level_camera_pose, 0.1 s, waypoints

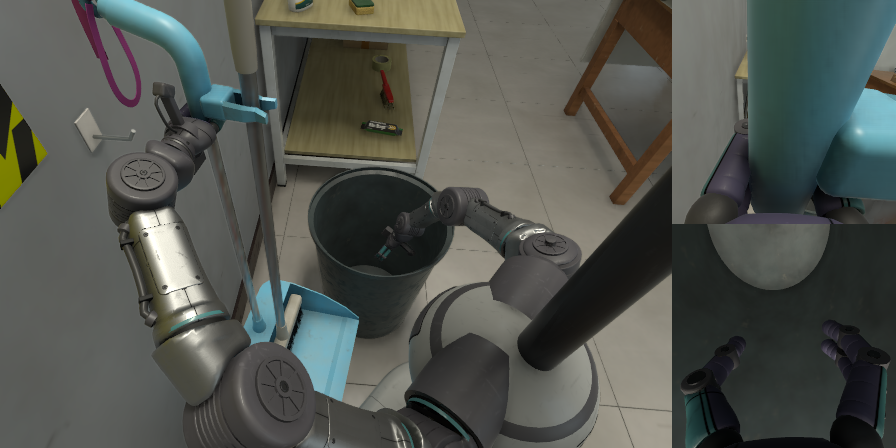R 175 954 708, -29 94 18, -55 0 -84, 53, tips 0 -33 96, 8 31 97, -8 31 97. L -141 277 435, 23 0 97, 97 -4 -23, 0, tips 0 -9 89, 8 9 91, -8 8 91. Camera 1333, 2 76 65, 100 -3 0
R544738427471594518445500416053t500500500i500500500m500500500 L465569359523500597597496477000t500500500i500500500m500500500

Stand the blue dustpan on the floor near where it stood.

R543723427479597515435498424065t500493500i500508500m500508500 L465591359522501597597495478000t500485489i500514490m500515489
